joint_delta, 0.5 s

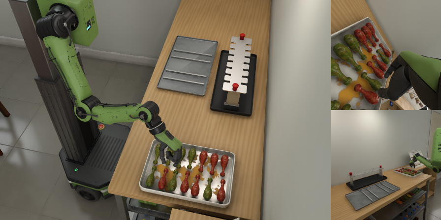R joints 25 22 88 -73 -12, 607 -391 98, 1 -46 -89, 100 0 1, 17, tips 15 24 124, 15 70 126, 6 43 74, -10 40 66. Torso joints 778. Base. Camera 824 -1077 1200, -21 63 -74, 95 31 -1

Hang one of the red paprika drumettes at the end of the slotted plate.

R465492543494481499i500500499m499500500r500499500 B500500500
